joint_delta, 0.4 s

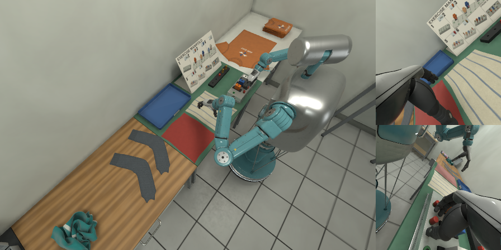R joints 34 66 -48 132 76 -52 -23, 340 -170 65, 1 7 -100, 26 96 7, 40, tips 16 18 125, 24 73 124, 6 72 125. L joints 35 55 -24 140 42 -96 52, 426 259 158, 0 0 -100, -100 0 0, 96, tips 15 12 123, 21 -106 124, 4 -106 125. Torso joints 285. Base. Camera 141 807 1064, 31 -37 -87, -78 -62 -1

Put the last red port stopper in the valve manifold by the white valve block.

R589504529516576435535499t499502499i500500501m500502500 L500500500499500500500500 B500500500
